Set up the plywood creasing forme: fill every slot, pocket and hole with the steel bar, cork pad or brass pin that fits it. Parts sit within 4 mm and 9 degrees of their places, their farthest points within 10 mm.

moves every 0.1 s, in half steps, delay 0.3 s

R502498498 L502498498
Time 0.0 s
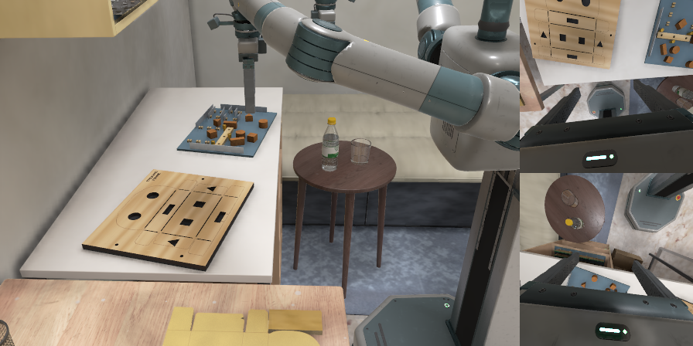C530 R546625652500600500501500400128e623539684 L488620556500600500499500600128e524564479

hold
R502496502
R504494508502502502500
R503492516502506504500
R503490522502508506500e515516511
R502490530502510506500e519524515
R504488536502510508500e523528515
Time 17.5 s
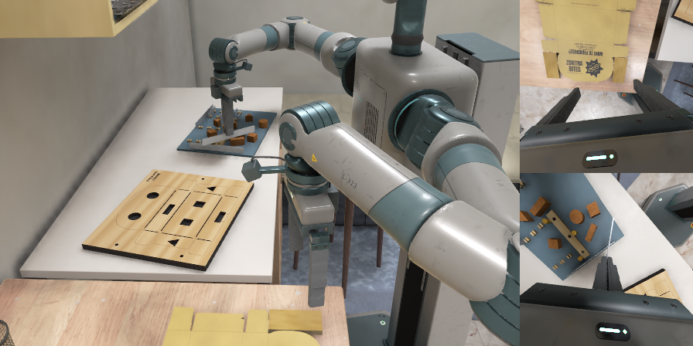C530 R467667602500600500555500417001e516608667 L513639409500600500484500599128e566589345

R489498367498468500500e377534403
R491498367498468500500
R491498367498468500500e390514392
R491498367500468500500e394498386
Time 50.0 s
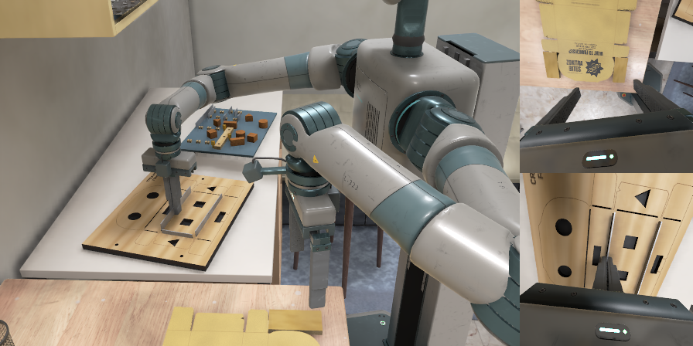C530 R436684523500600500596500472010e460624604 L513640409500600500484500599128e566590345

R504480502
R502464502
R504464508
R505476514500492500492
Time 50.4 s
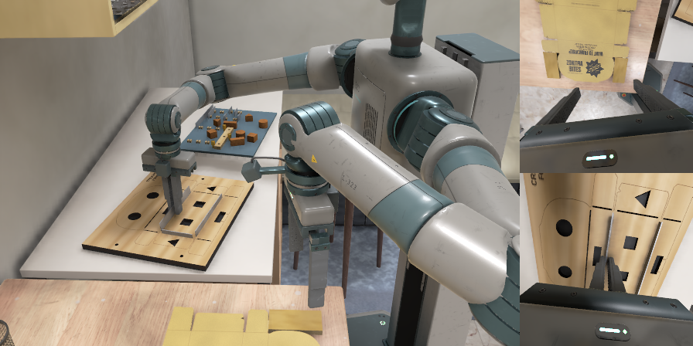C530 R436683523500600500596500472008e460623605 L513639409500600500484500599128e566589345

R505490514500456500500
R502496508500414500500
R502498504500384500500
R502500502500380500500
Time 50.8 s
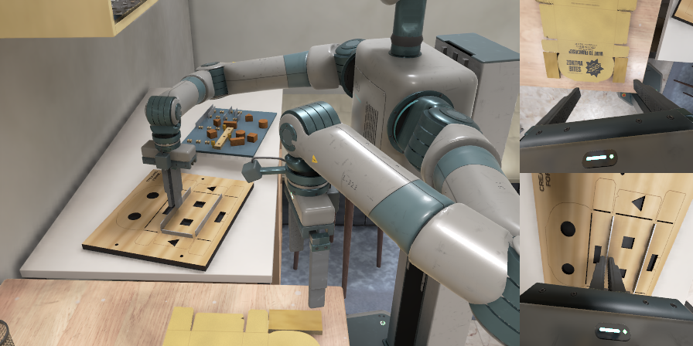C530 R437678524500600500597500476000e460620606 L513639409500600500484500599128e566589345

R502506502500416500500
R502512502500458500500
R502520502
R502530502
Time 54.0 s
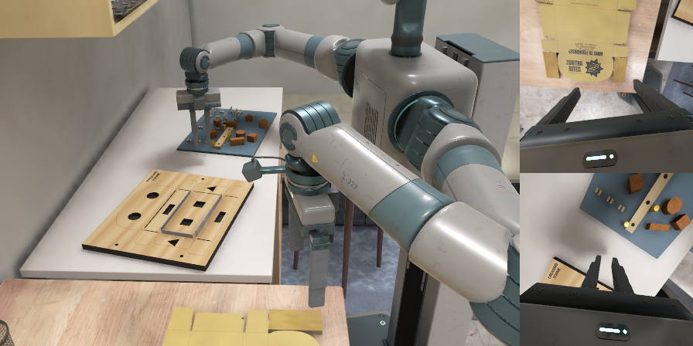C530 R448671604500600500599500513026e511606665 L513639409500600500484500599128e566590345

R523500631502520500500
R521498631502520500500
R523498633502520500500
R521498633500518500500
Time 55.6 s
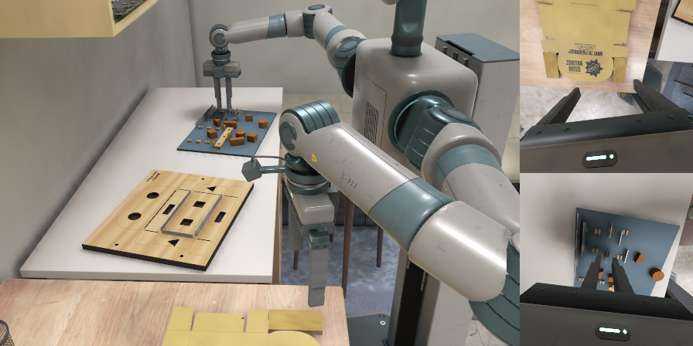C530 R459675679500600500597500477026e544596676 L513639409500600500484500599128e566590345

hold
hold
R500498496
R500496494
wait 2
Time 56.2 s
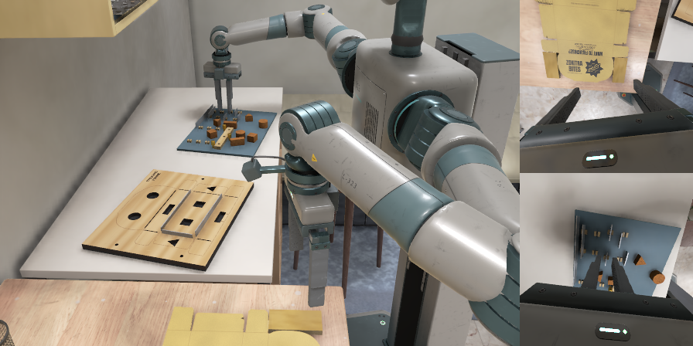C530 R459676679500600500597500477026e544596676 L513639409500600500484500599128e566590345

hold
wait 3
R502508500500500500486
R504520500
R504528500
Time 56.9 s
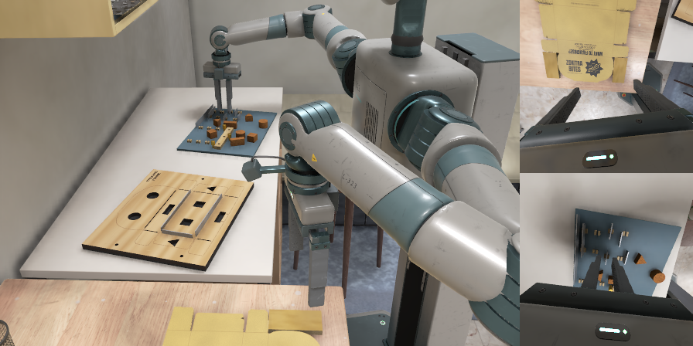C530 R459676679500600500597500477026e544596676 L513639409500600500484500599128e566590345

R502526498
R502520498
R502514498
hold
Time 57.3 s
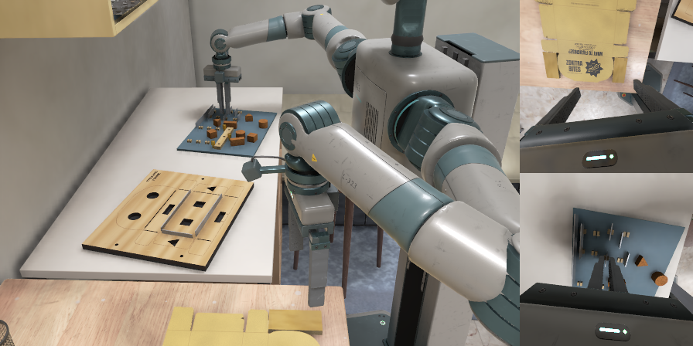C530 R459680679500600500597500477012e543597676 L513639409500600500484500599128e566590345

R502502500500498500500
hold
R502498498500500500488
hold
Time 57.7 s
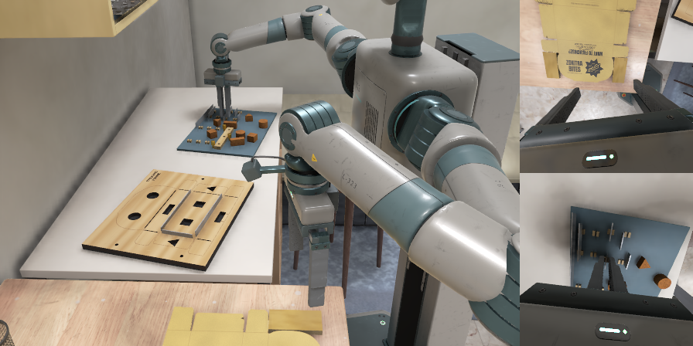C530 R460682679500600500597500477012e543597676 L513639409500600500484500599128e566590345

hold
hold
hold
hold
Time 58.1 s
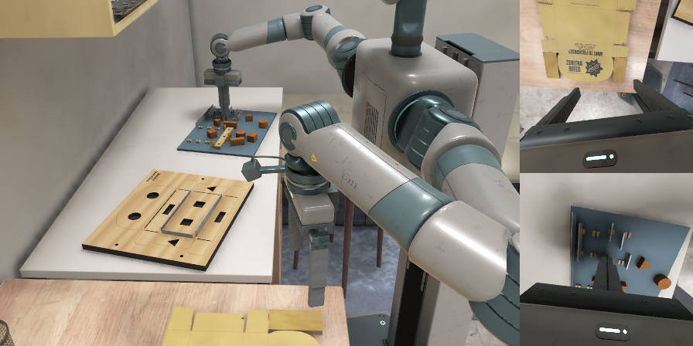C530 R460682679500600500597500477001e543597675 L513639409500600500484500599128e566590345

R502482500
R502466500
R502444498
R503430490500498500500
R500434458500490500500
R500448420500480500500e498504502
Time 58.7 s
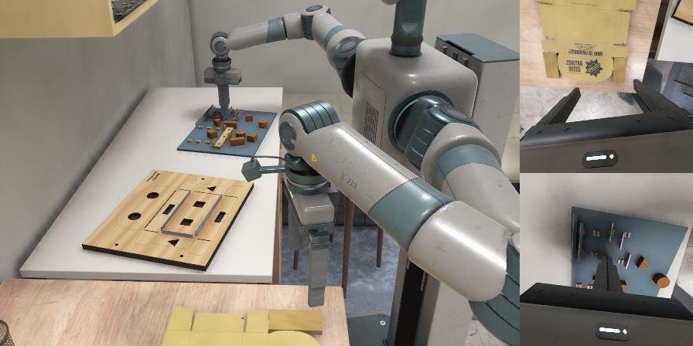C530 R460679679500600500597500477001e543596676 L513639409500600500484500599128e566590345

R500468386500474500500e490510501
R501480370500470500500
R502492362500468500500
R502498362498468498500
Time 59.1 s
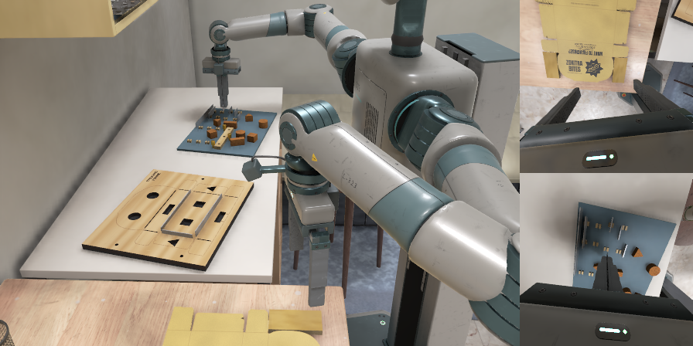C530 R459669670500600500599500484001e544596676 L513639409500600500484500599128e566590345

R502498360498468498500
R502498362498468498500
R502498362498468500500
R502498362498468500500
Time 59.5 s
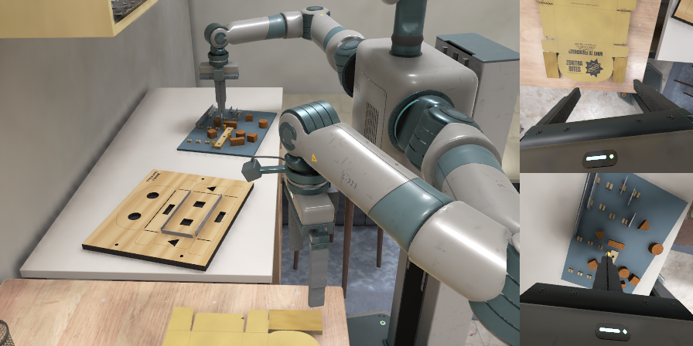C530 R459667646500600501600500504001e538598675 L513639409500600500484500599128e566589345

R502498362498468500500
R502498362498468500500
R500500362498468500500e402522460
R500498362500468500500e395522452
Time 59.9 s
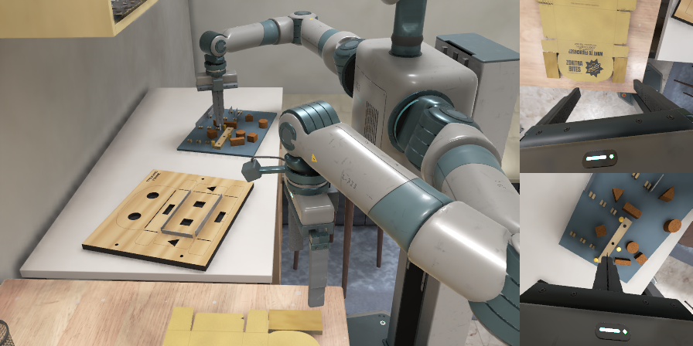C530 R459667621500600500597500523001e525602671 L513639409500600500484500599128e566589345

R502498362500468500500e389520442
R502498362500468500500
R502498364498468500500
R502498364498468500500
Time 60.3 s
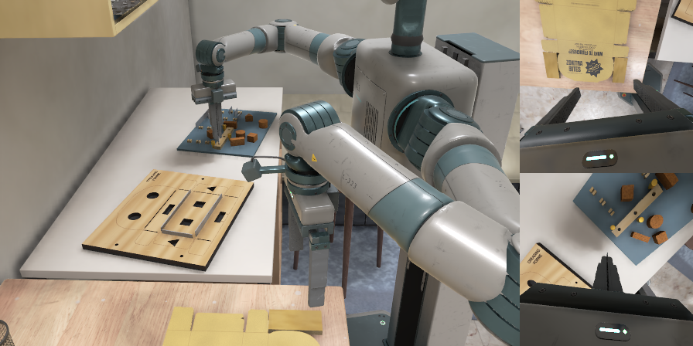C530 R459667596500600500591500542001e507606663 L513639409500600500484500599128e566590345

R502498364498468500500
R502498364498468500500
R502498364498468500500
R502498364500468500500e406512383
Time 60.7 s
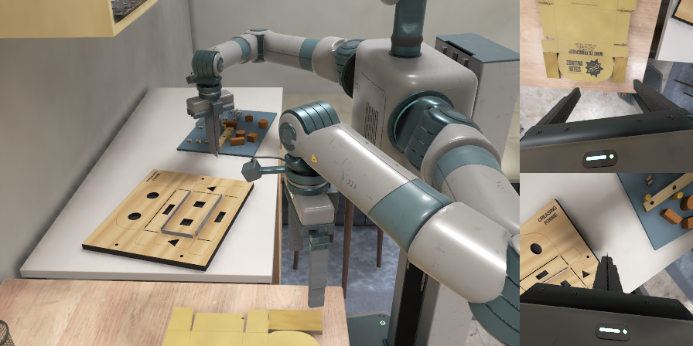C530 R459667572500600500580500560001e487611648 L513639409500600500484500599128e566590345

R502498362500468500500e413506377
R500498362500468500500
R500498364498468500500
R501498366498468500500
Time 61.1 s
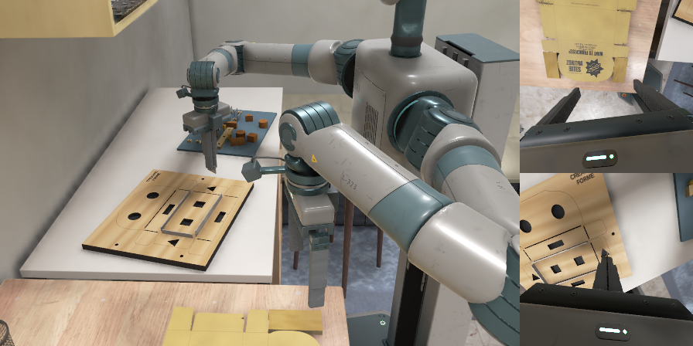C530 R458667547500600500567500574001e469613627 L513639409500600500484500599128e566589345

R501498366498468500500
R501500366498468502500
R501506374498470502500
R500512386498474502500
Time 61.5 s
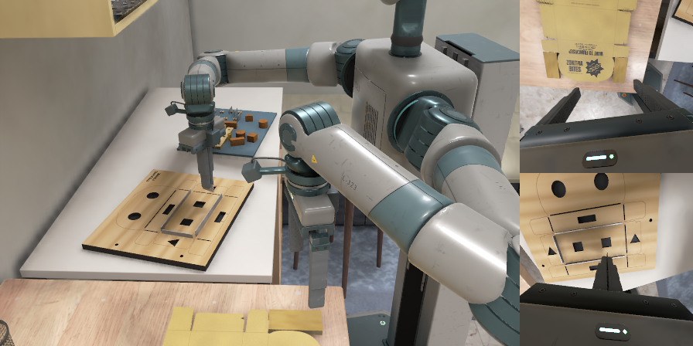C530 R458667522501600500551499586001e458614603 L513639409500600500484500599128e566589345

R501522408498478500500
R500530428498484500500
R500536456498490502500
R501536478498494502500
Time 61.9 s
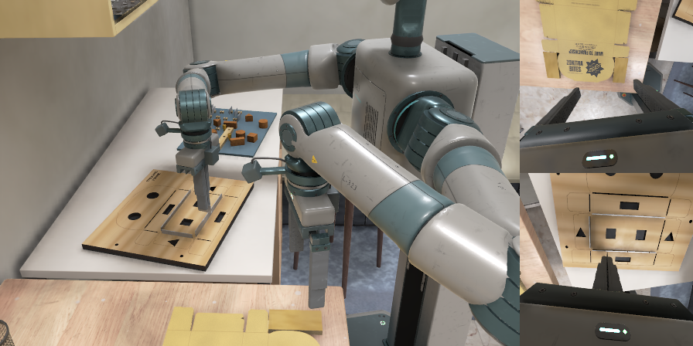C530 R458669500500600500534499594001e453615581 L513639408500600500484500599128e566589345

R502530494
R502522502
R502512502
R502504502
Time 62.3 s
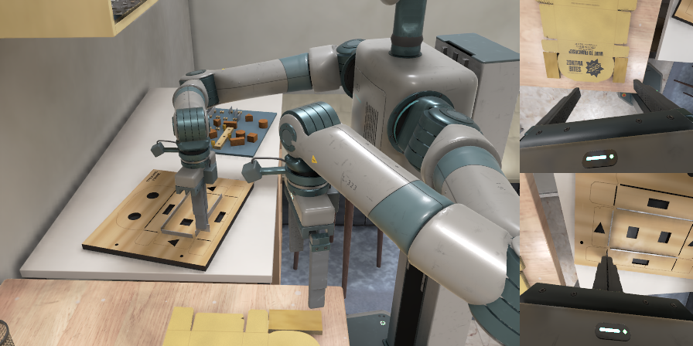C530 R458675492500600500528500596001e454619576 L513639409500600500484500599128e566589345

hold
hold
hold
hold
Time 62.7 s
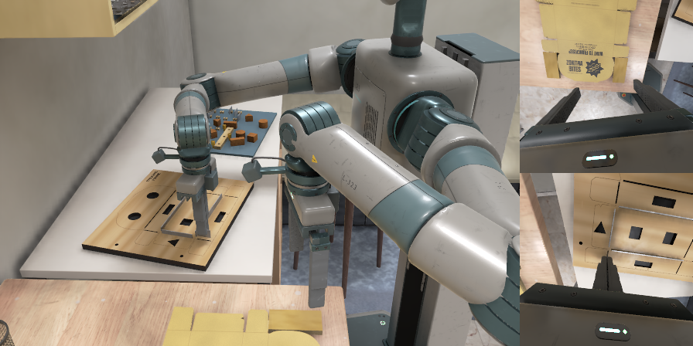C530 R458678492500600500528500596001e454620576 L513639409500600500484500599128e566589345

R502498504
R502498506
hold
hold
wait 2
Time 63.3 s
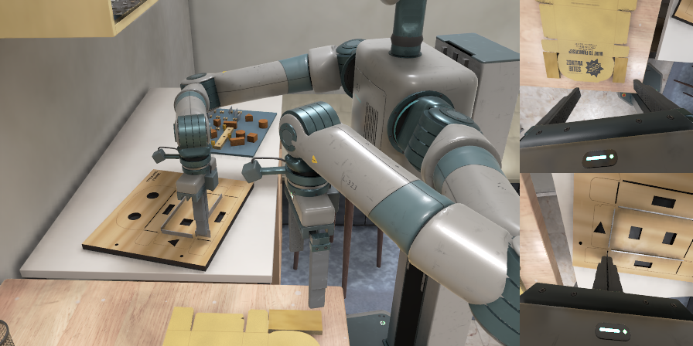C530 R458678492500600500528500596001e454620577 L513639409500600500484500599128e566589345

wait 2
R502502502
R502506502
R502510502
R502512502
R502512502
R502514502
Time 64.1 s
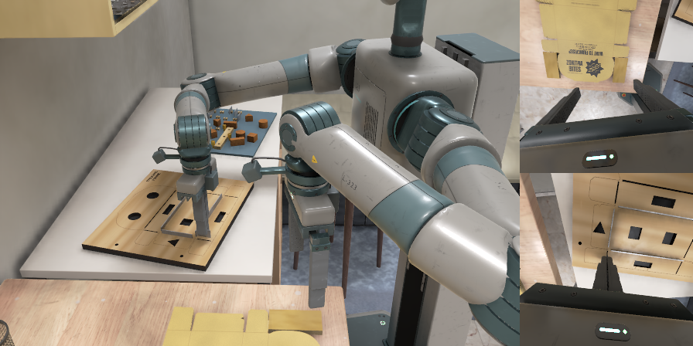C530 R458678492500600500528500596001e454621577 L513639409500600500484500599128e566589345

R502516502
R502518504
R502524504
R502530504
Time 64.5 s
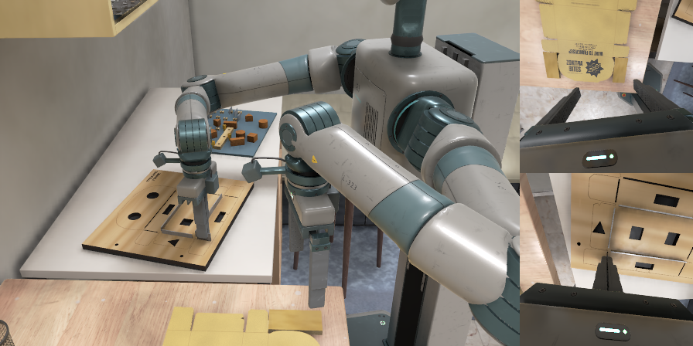C530 R458681492500600500528500596001e454622577 L513639409500600500484500599128e566589345

R502532502
R504534502
R504532502
hold
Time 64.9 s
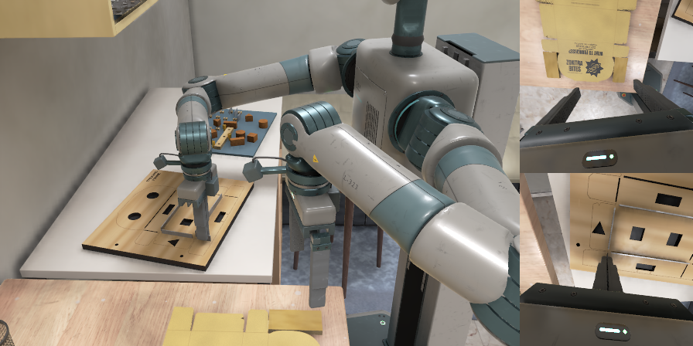C530 R458682492500600499528501596001e455623577 L513639409500600500484500599128e566589345

hold
R504514504
R504502504502500498510
R504500504502500498508
R504498502
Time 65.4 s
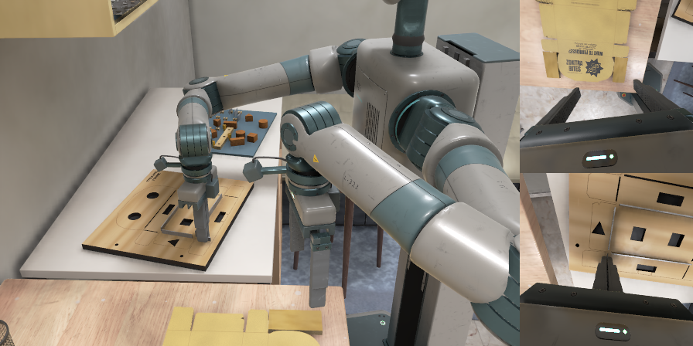C530 R458683492500600499528501596001e455624577 L513639409500600500484500599128e566589345

hold
R502494502
R502484502
R502470504
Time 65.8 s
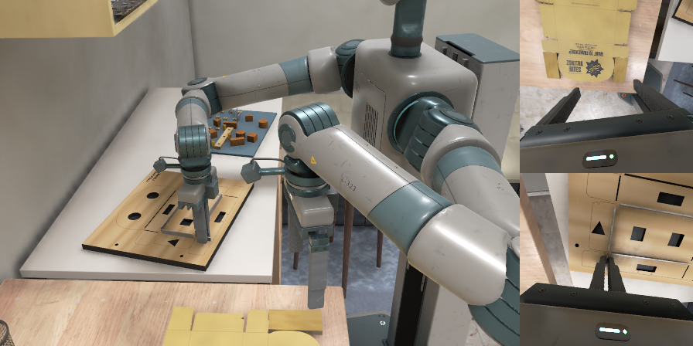C530 R458684492500600501528499596007e454623576 L513639409500600500484500599128e566589345

R501452512498502502500
R502442528498506502518
R507446560500514500500
R509458591500522500500e507476585
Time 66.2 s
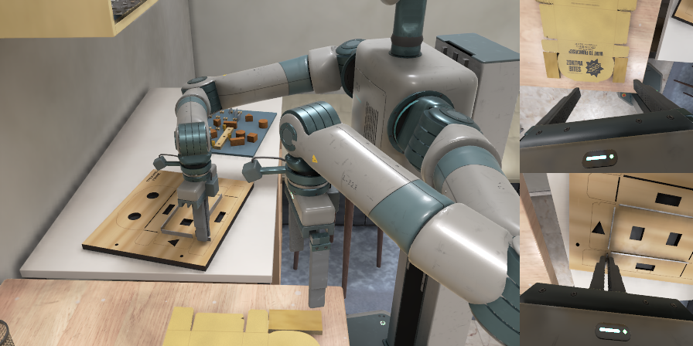C530 R458680492500600501528499596007e454621577 L513639409500600500484500599128e566589345

R510474617500528500500e516482607
R511488627500530498500
R513496633500532498500
R513498633500532498500
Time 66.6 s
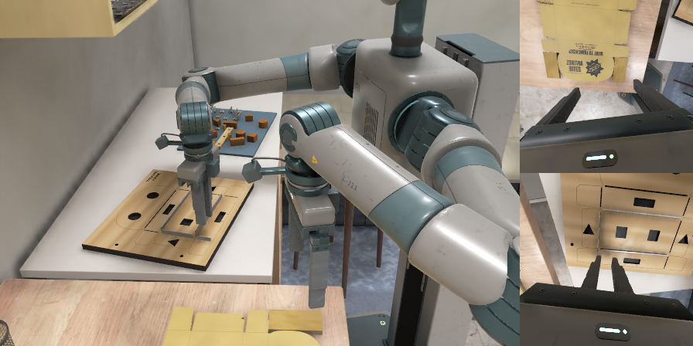C530 R459672504499600500537501593025e455616591 L513639409500600501484499599128e566589345

R515498633502532500500
R515500633502532500500
R513500633502532498500
R511500633500532498500
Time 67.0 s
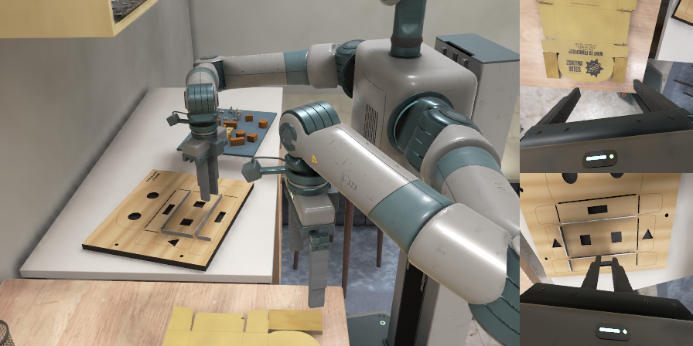C530 R460671527500600499554501584025e463616614 L513639409500600500484499599128e566590345

R511498633500532498500
R513498633502532500500
R513498631502532500500
R513500631502532500500
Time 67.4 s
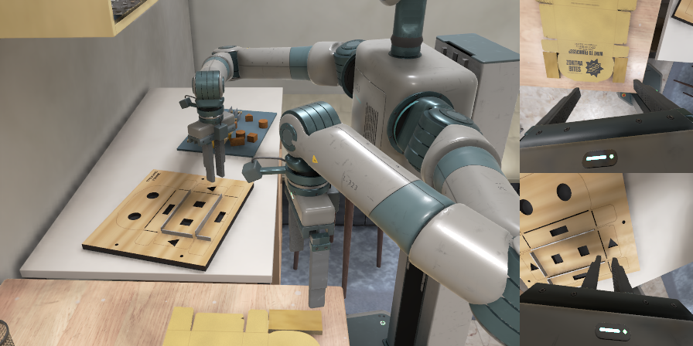C530 R462671550500600499570501571025e477615637 L513639409500600501484499599128e566590345

R513500631500532500500e613468592
R513498633500532500500
R513498631500532500500
R513500631502532500500
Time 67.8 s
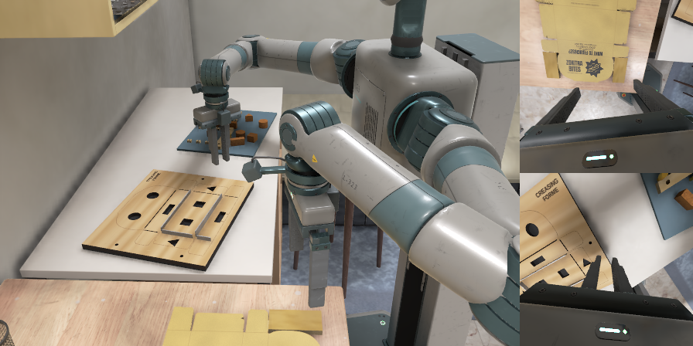C530 R464671574500600500583500556025e496611656 L513639409500600500484500599128e566590345

R511498631502532500500
R511498631502532500500
R513498631500532500500
R513498631500532500500
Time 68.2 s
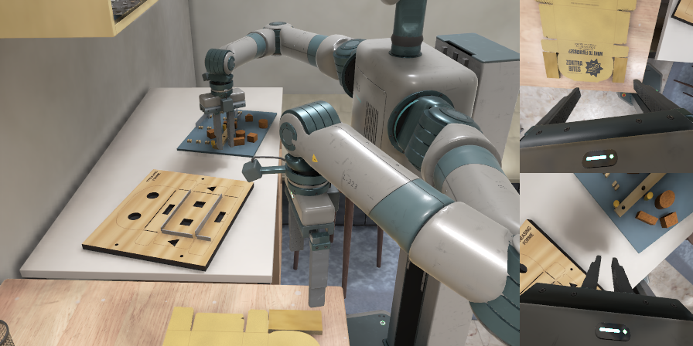C530 R466671598500600500592500538025e518605668 L513639409500600500484500599128e566590345

R513498631502532500500
R511498631502532500500
R513498631502532500500
R513498631502532500500
